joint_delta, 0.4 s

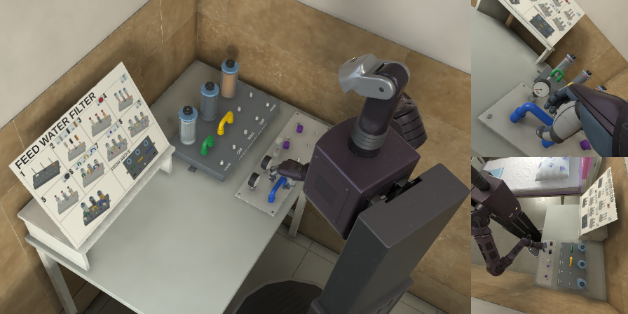R joints 42 46 -115 121 -34 -64 101, 315 -70 52, 24 11 -97, 88 39 26, 30, tips 12 18 104, 20 60 105, 5 61 105, -8 34 55, -18 32 50. Torso joints 783. Base. Camera -347 673 1475, 46 -39 -80, -57 -82 7

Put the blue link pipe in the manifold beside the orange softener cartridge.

R499499500498500500501490t501506500i500496500m500495500r500500500l500500501 B500500500
